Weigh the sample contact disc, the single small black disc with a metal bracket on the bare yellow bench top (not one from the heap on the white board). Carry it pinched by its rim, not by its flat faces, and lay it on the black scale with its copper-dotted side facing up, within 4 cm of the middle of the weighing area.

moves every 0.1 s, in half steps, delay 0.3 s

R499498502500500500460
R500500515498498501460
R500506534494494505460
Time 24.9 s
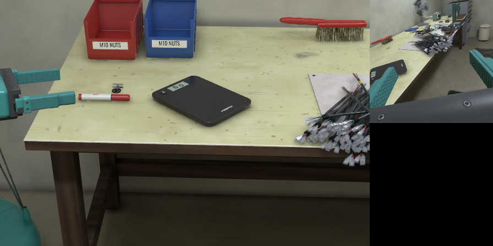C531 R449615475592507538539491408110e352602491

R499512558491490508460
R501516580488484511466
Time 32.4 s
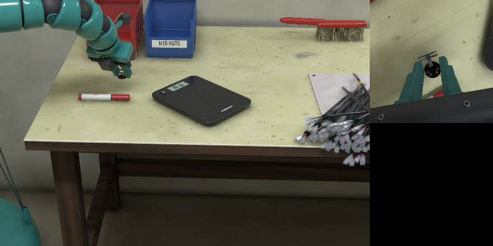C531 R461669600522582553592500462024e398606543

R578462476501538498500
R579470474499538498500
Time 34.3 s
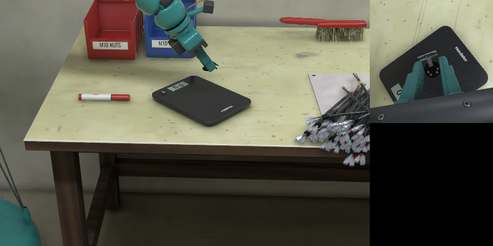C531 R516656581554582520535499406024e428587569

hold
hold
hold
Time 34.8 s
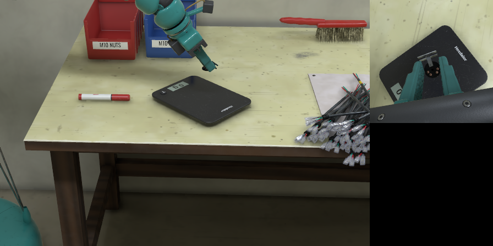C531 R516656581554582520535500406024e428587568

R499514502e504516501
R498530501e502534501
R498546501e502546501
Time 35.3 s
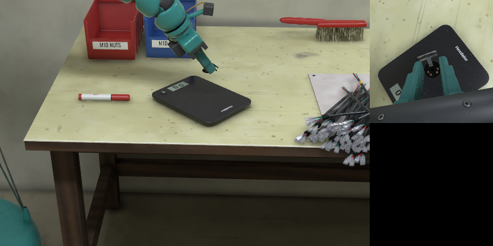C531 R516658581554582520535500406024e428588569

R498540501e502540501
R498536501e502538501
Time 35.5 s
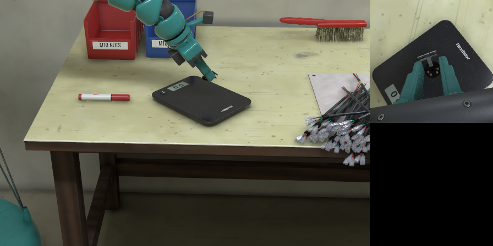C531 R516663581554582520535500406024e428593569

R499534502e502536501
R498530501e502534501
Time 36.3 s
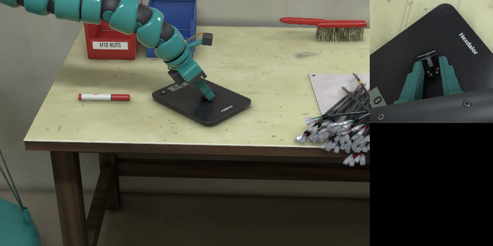C531 R516676581554582520535499406024e428607568

R498500501
R498502501
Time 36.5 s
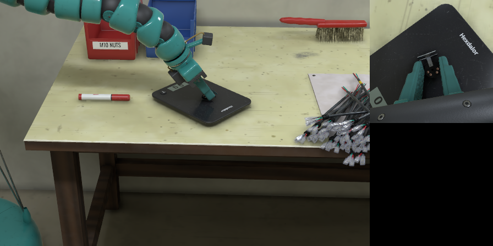C531 R516676581554582520535499406024e428607569

R499504502
R499506502
R498506501
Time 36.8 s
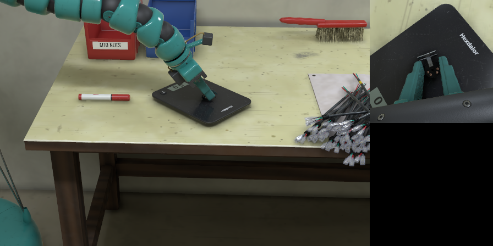C531 R516676581554582520535499406024e428607569

R496504501500500500500
R498504501
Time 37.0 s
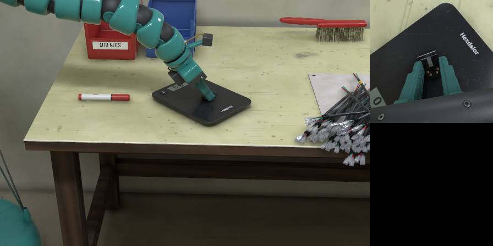C531 R516677581554582520535500406024e428607569

R498504501
R498498501
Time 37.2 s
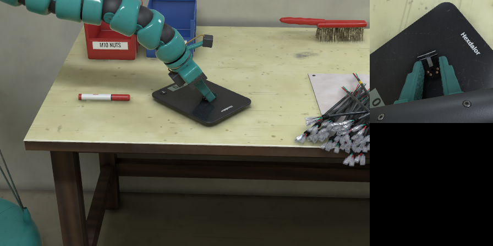C531 R516678581554582520535500406024e428607569

hold
hold
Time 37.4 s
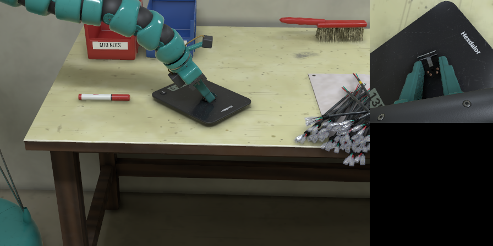C531 R516678581554582520535500406024e428608569

hold
hold
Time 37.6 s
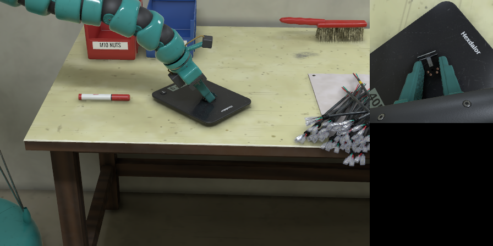C531 R516678581554582520535500406024e428608569

hold
R498498501500500500521
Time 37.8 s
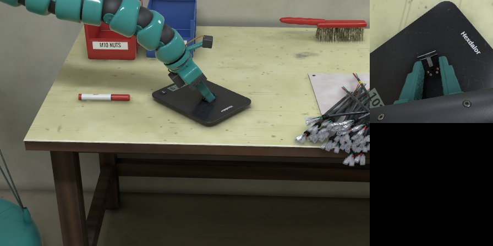C531 R516678581554582520535500406024e428607569

hold
hold
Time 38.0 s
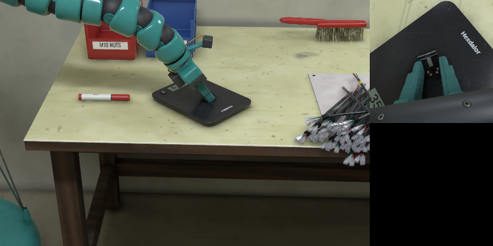C531 R516678581554582520535500406024e428607569

hold
hold
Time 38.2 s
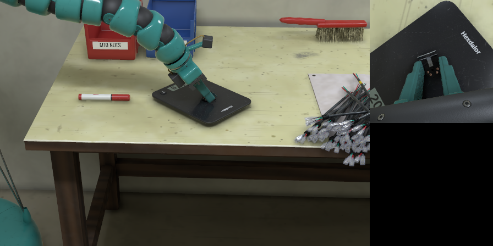C531 R516678581554582520535500406024e428608569

hold
hold
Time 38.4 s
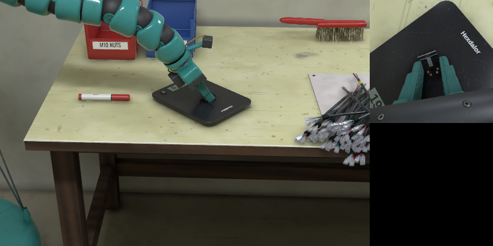C531 R516678581554582520535500406026e428608569

R498488501
R496476501
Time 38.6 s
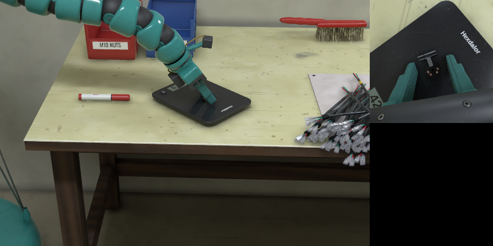C531 R516678581554582520535500406045e428608569

R494458500
R494444500
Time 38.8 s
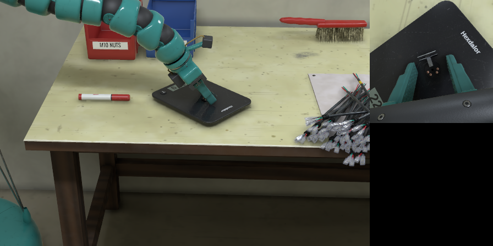C531 R516678581554582520535500406045e428608569

R494432498
R496428499e494476473
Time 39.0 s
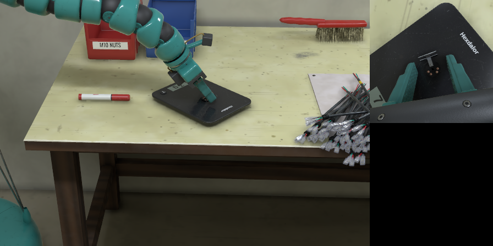C531 R516676581553582520535500406045e427607568

R497430503e497482470
R496444499e499488470
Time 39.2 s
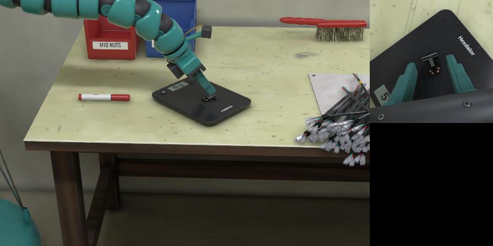C531 R515670581554582520535500406045e426605566

R498456499e504488480
R499468502e503490489
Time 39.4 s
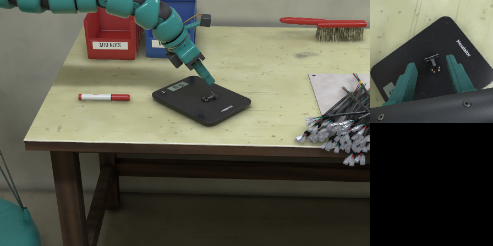C531 R515662581554582520535500406045e425602563

R499484502e502500492
Re505502497
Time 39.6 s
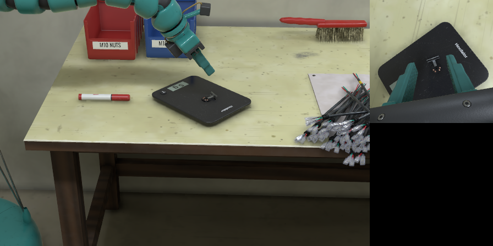C531 R514656580554582519535499406045e424601560

hold
hold
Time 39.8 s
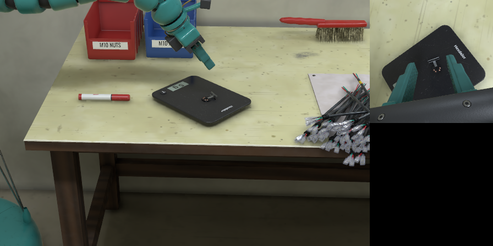C531 R514653581554582520535500406045e425600559

hold
hold
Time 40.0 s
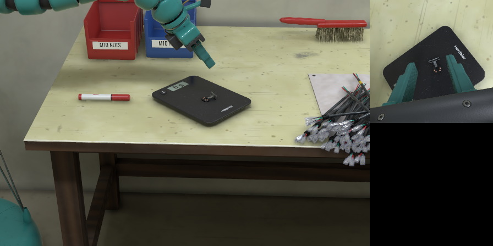C531 R515652581554582520535500406045e425600558

R498498501
hold
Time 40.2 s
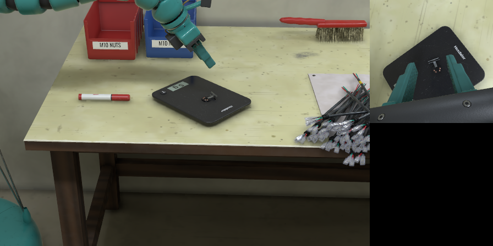C531 R515652580554582520535500406045e425600558

hold
hold
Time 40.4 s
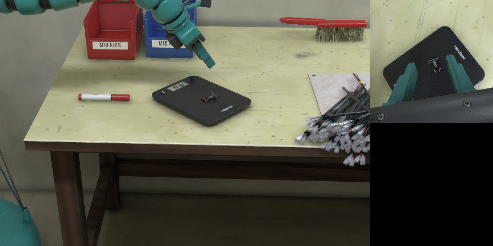C531 R515652580554582520535500406045e425600558

hold
hold
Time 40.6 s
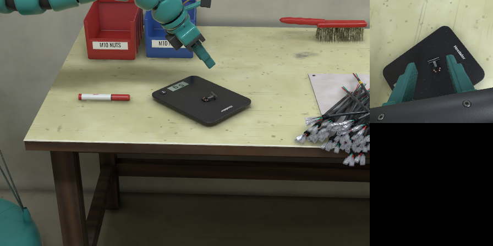C531 R514652580554582520535500406045e425600558

hold
hold
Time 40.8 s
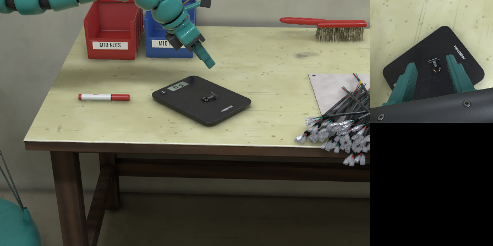C531 R514652580554582520535500406045e425600558

done
